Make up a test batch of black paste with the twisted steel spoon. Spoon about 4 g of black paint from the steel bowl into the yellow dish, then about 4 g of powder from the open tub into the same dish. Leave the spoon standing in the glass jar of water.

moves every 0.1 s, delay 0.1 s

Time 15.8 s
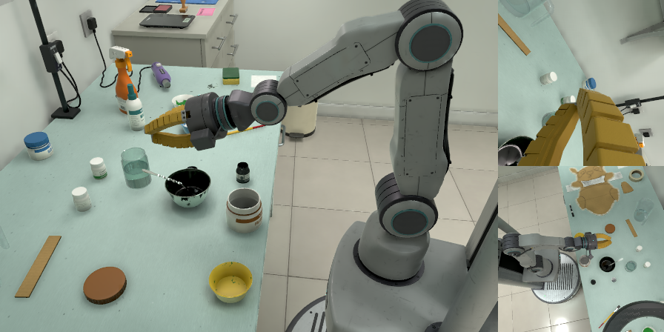C536 R452602418407533514471408527001e566548401

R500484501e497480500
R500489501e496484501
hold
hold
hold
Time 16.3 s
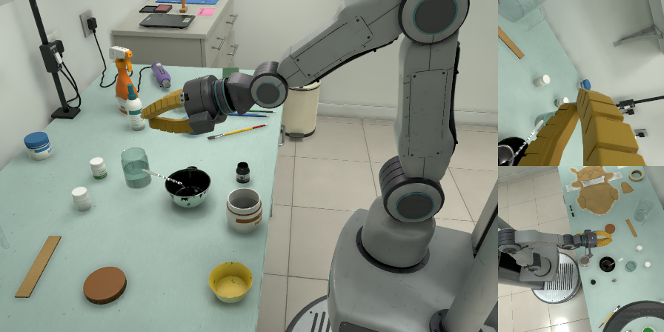C536 R453595418407533514471408527001e565539401

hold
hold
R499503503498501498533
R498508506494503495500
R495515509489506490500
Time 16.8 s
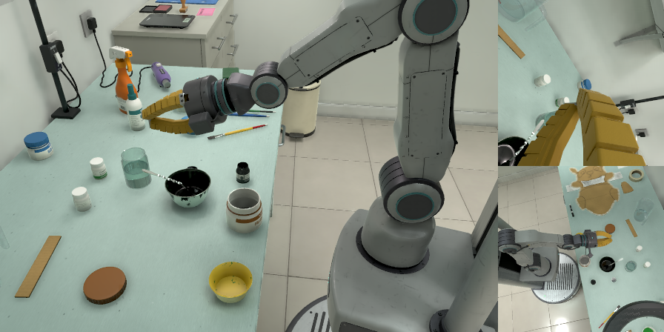C536 R452595418407535514470409528001e565540401

R494521512485508486500
R493527516482512483500
R492530519480515481500
R492532519479517480500
R492532518480518479500
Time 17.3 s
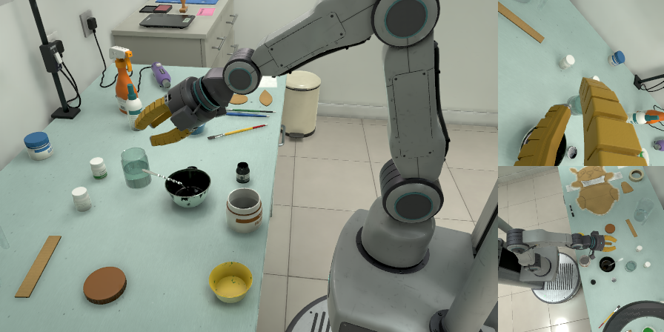C536 R449608425423562516457432559031e555542403

R493532519482519479500
R493532519483520479500
R493532519484521479500
R493532518486521480500
R494528516488520482500
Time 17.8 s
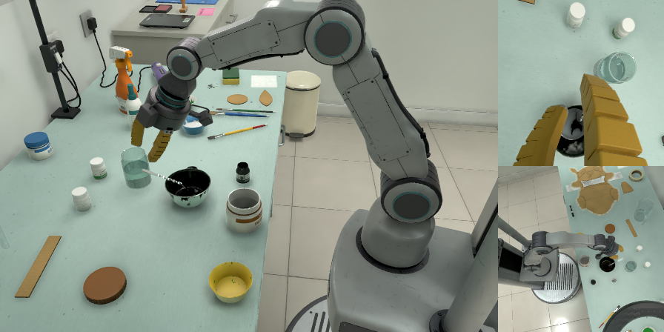C536 R445625434459590511467474591035e532553411

R495523514491518484500
R497516511494513488500
R498510507496507493500
R500503503499503497500
hold
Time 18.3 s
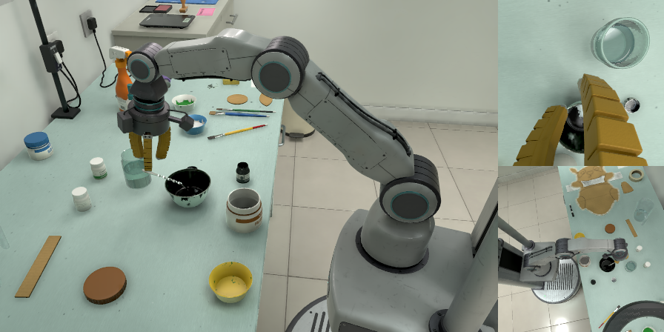C536 R442637440486599504490494599035e514571418

R500499501500500500500
hold
hold
hold
hold
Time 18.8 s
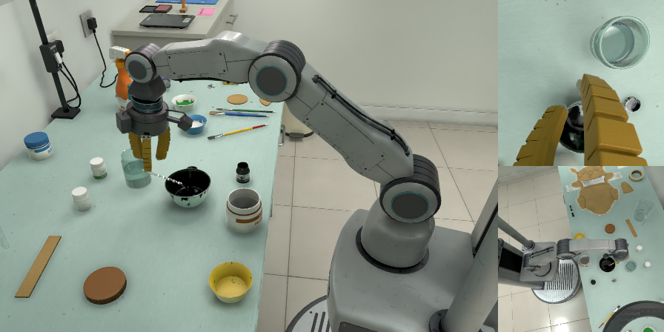C536 R442637441487599504491495599035e513572419

R501499500
R502499500
hold
R501499500
hold
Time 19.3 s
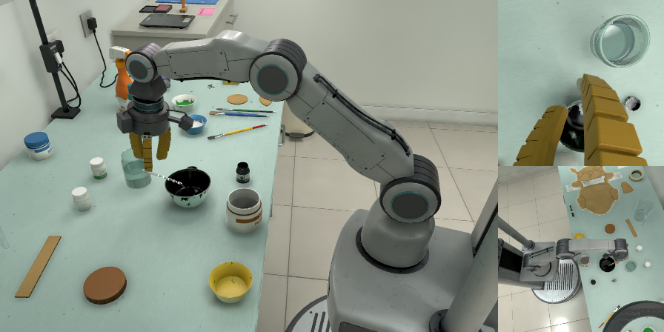C536 R442637440487599504490495599035e514572419

hold
R499506501499502498500
R497513502498504496500
R496521503498505495500
R497523503498505494500
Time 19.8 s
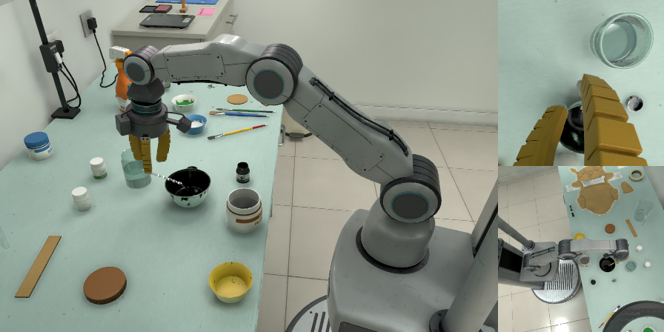C536 R442639441490599503493496600035e511575419

R498519502498504495500
R499512501
hold
R501501500
hold
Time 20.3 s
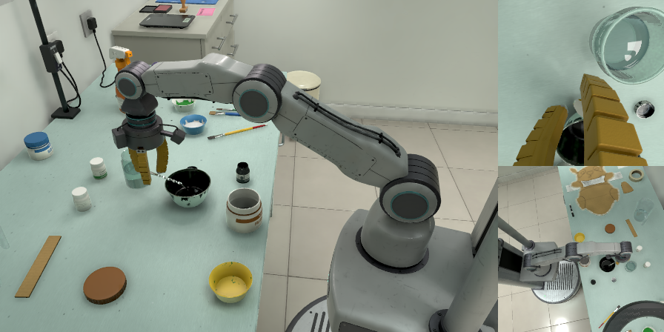C536 R440648441497600501498499600035e506584421

R500500500500500500465
hold
hold
R501499501
hold
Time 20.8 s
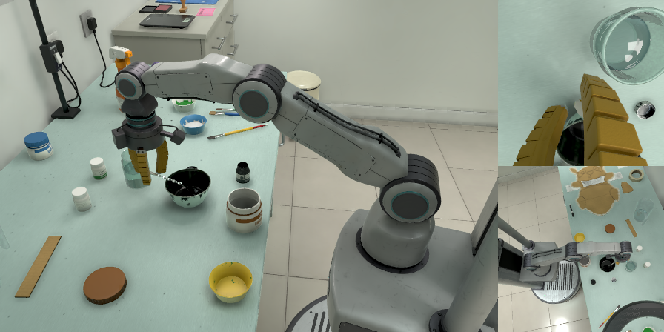C536 R440648441497600501498499600033e506584421

hold
hold
hold
hold
hold
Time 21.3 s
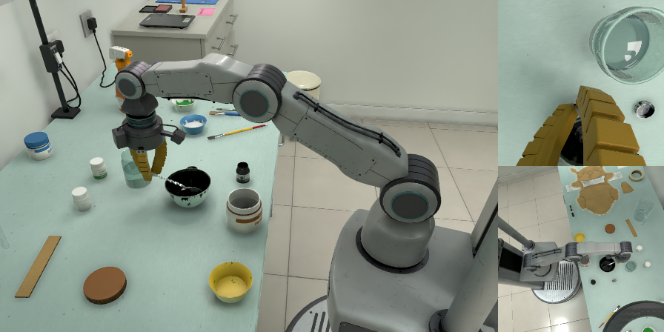C536 R440647441497600501498499600007e506584421

hold
hold
hold
hold
hold
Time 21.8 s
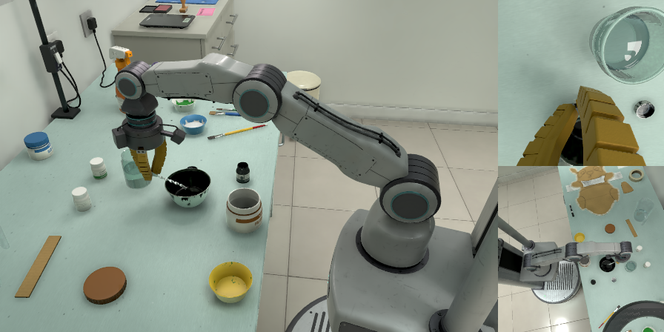C536 R440647441497600501498499600006e506584421

hold
R501500500500500500510
R501500500500500500504
hold
hold
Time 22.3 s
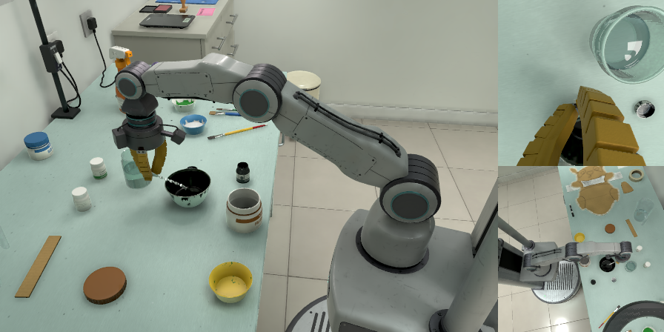C536 R441648441497600501498499600008e506584421

hold
hold
hold
R500499501501500504500
R499499501503501510500
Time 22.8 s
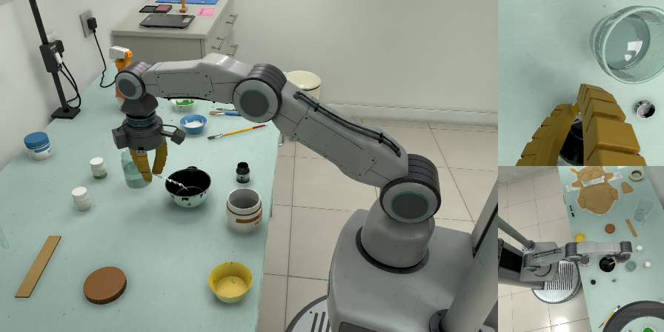C536 R441648441497600501498499600012e506584421

R499498501505502516500
R500498500505502519500
R500497500506501519500
R500498501505500518500
R500499501505500516500
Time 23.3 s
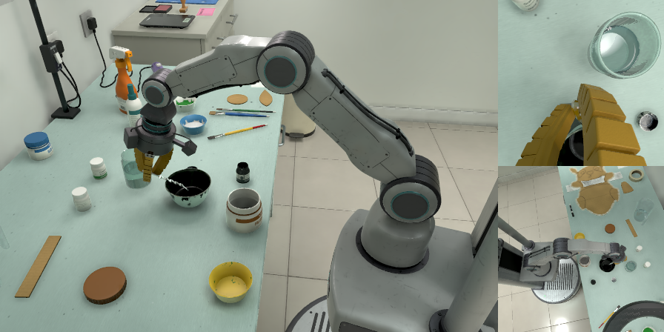C536 R440647441470595509502491600012e518566417

R500499501503500511500
R500499500502500506500
hold
hold
hold
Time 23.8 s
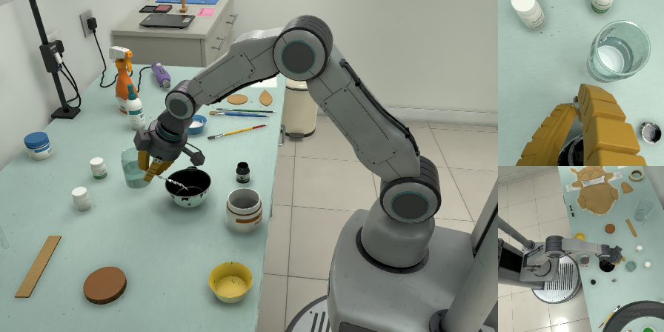C536 R440647441453587514504486599012e523561416

R501501501500501502500
R501501501501501504494
R501500501501500503488
hold
hold
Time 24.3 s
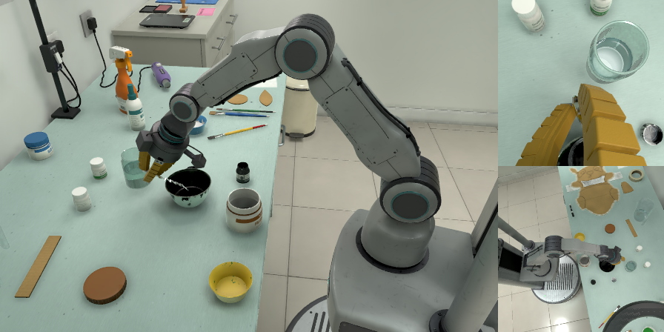C536 R440647441450585515505485599012e524560415

hold
hold
hold
hold
hold
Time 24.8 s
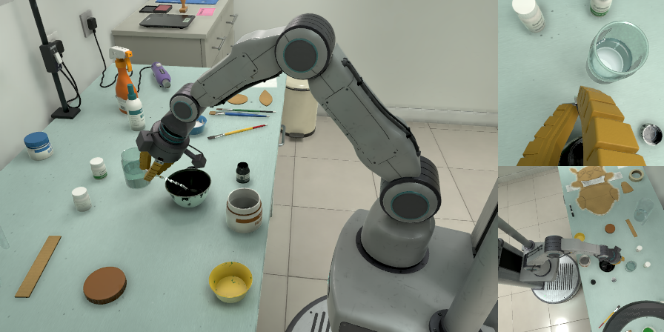C536 R440647441450585516505485599006e524560415

hold
R500501501
hold
hold
R500501500
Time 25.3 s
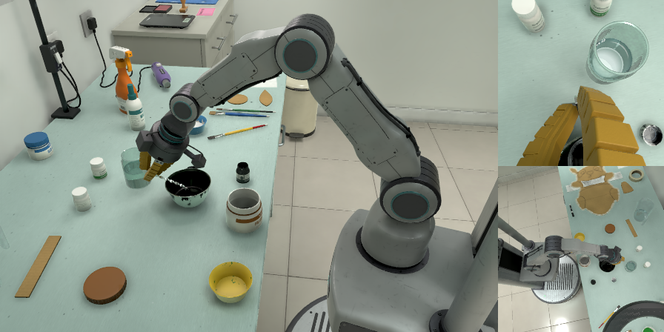C536 R440647442450585516505485599006e524560415

hold
R500500500
R499494499501499501500
R497486496502497503500
R498478491504495507500
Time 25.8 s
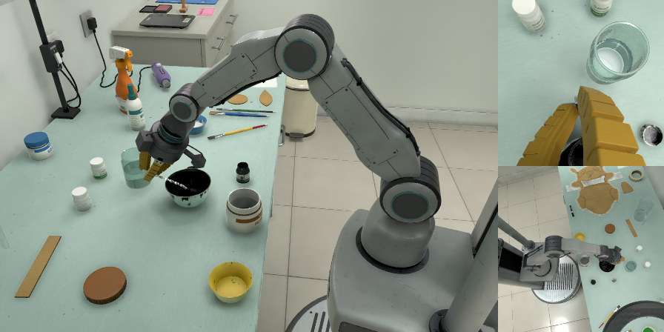C536 R439646441450585516505485599006e524560415

R500473486507492510500
R502469481510489514500
R504469477512487517500
R506472475514487519500
R508476475515487520500
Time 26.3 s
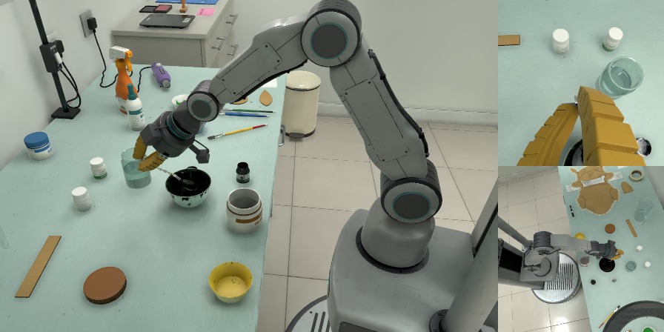C536 R440632433430570517493470595006e535551409

R511482476515488520500
R513487478515490519500
R514492482513492517500
R514496486510494514500
R510498491507496510500
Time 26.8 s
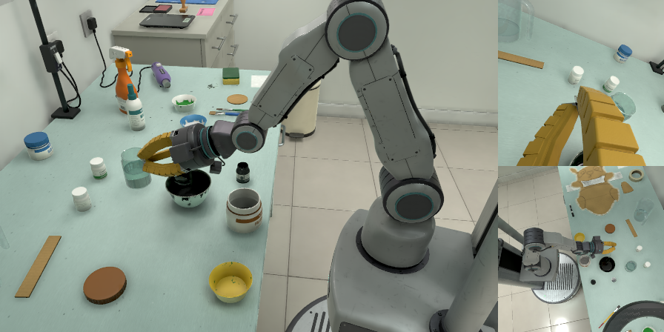C536 R446623421408537516491442581006e541547405

R506499496504498506500
R502500499
hold
hold
hold
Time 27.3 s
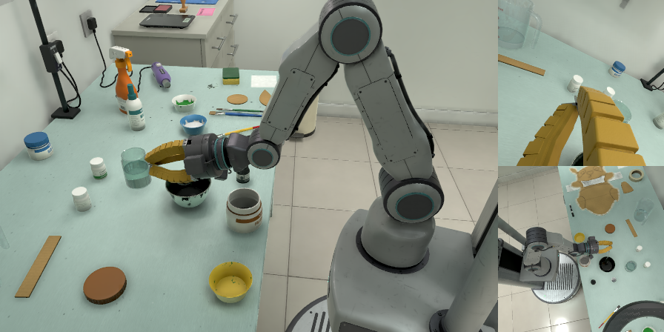C536 R449623418405526514494435576006e539548405

hold
R500499501
hold
Re505503499
Re508505499
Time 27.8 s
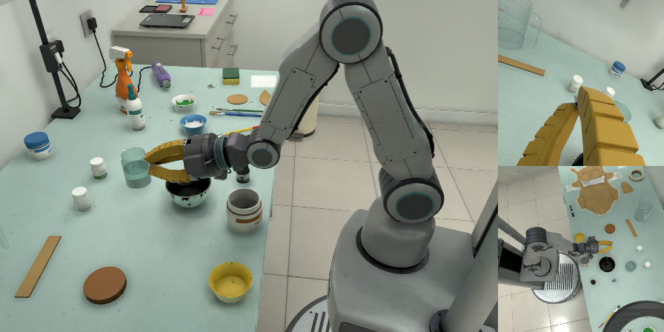C536 R449623418405526514494435576006e539548405

Re510505499
Re510506498
Re512507498
Re513508498
Re514510498
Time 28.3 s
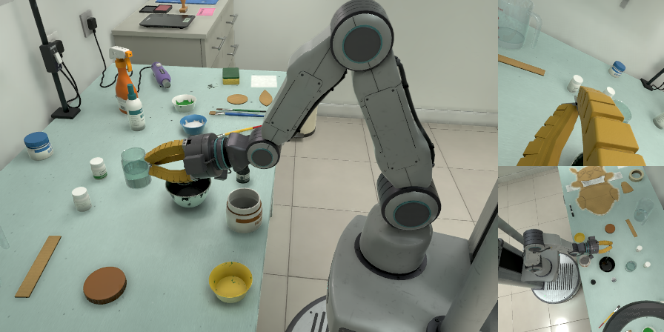C536 R449623418405526514494436576006e544551404

R500499501e516511498
Re517513497
Re517514497
Re516515498
Re516515498
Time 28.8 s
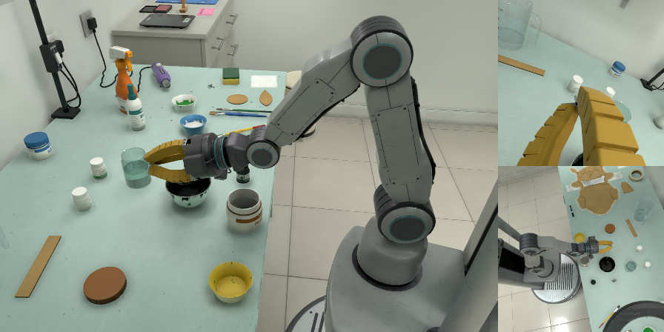C536 R449623418405526514494436576006e552558403

Re515516498
Re514517498
Re514517498
Re513518498
Re513518498
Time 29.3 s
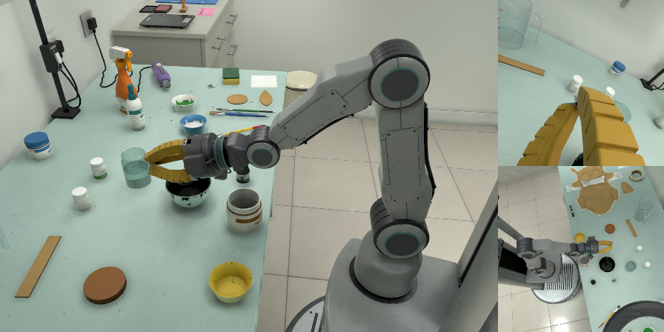C536 R449623418405526514494436576006e560567401

Re512519498
Re511519498
Re510519498
Re509519499
Re508519499
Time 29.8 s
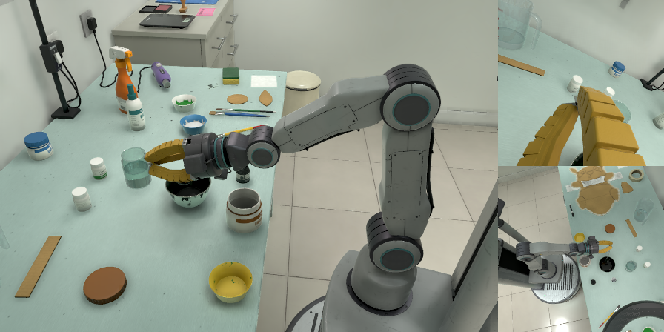C536 R449623418405526514494436576006e566577400

Re508519499
Re507520499
Re507520499
R500501501e505517499
Re503513500
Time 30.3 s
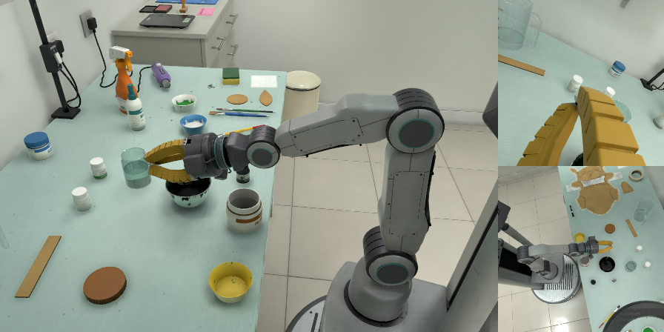C536 R449623418405526514494435576006e571588400

Re502509500
Re502508500
hold
Re501504500
hold
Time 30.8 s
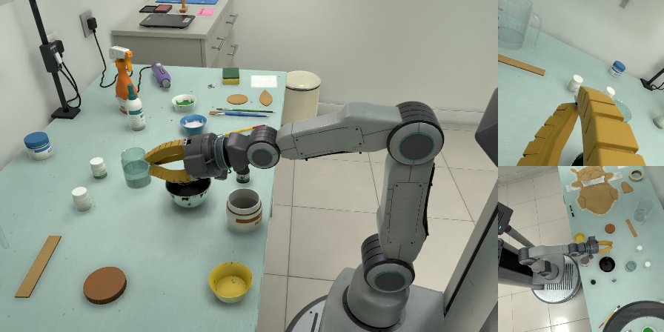C536 R449623418405526514494436576006e572593400

hold
hold
hold
R498508502499500498500
R496516503497501496500
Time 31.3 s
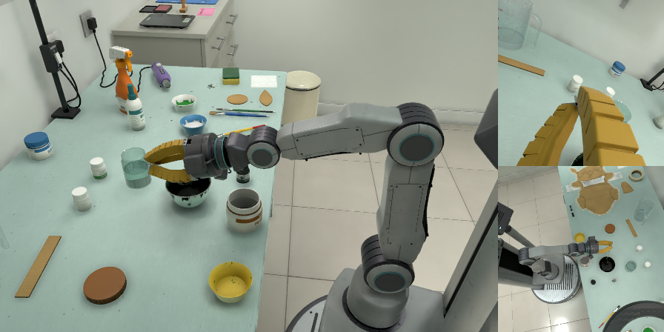C536 R449623418405526514494435576006e572593400

R494521505495502495500
R493523506494503495500
R493521506495502495500
R495518506496502496500
R498512504498501497500
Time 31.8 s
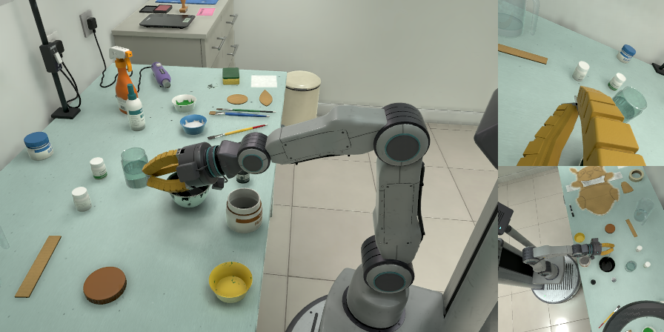C536 R446633420408535515491442581006e566594401

R500509502
R500504501500500500500
hold
hold
hold
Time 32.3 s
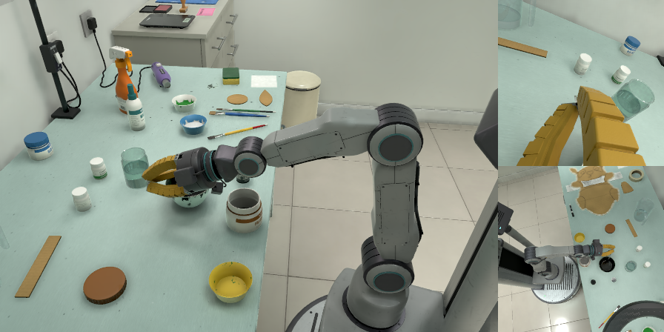C536 R446637421409538516491444582006e564594401

R500503498504498498500
R500507497510495497500
R502515501519492498500
R505522505529490498500
R509521500537486496500
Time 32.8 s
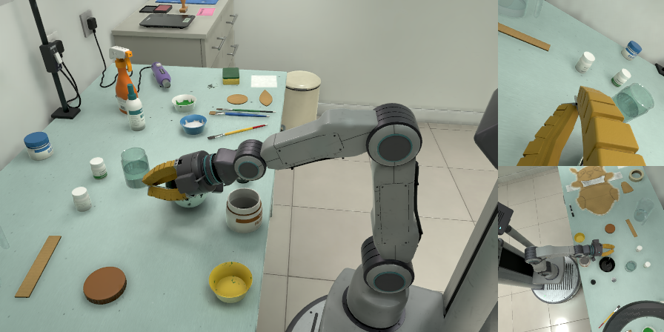C536 R446640420409538515484432572006e563594401

R513514492540483495500
R514497489534486502500
R513481489525491511500
R510477492519494513500
R507480494516496512500
